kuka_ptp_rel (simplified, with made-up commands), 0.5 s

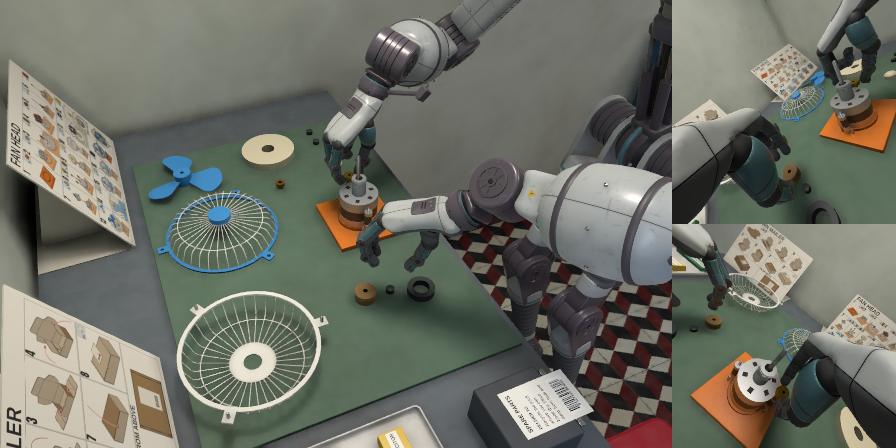R joints 22 36 -26 126 21 -82 31, 553 -170 109, 0 -1 -100, 99 17 0, 12, tips 20 35 153, 23 81 155, 9 54 84. L joints 76 54 -98 121 18 -42 64, 582 84 103, 17 -12 -98, -82 53 -21, 44, tips 21 -26 153, 34 -90 154, 9 -90 154. Torso joints 550. Base. Camera 943 701 844, -28 -68 -68, -92 40 -2

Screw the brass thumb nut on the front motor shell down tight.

R: PTP_REL {A1 -0.63, A2 -1.93, A3 0.39, A4 0.60, A5 -4.34, A6 -2.94, A7 4.13}
R: GRIP(0.0)
R: SET_thumb({thumb_x 1.2, thumb_y 12.1, thumb_z -2.3})
R: SET_index({index_x 1.3, index_y -12.0, index_z -2.6})
R: SET_middle({middle_x -0.3, middle_y 0.2, middle_z 2.8})
L: PTP_REL {A1 0.01, A2 -0.01, A3 0.01, A4 0.06, A5 -0.02, A6 -0.08, A7 0.01}
L: GRIP(43.7)
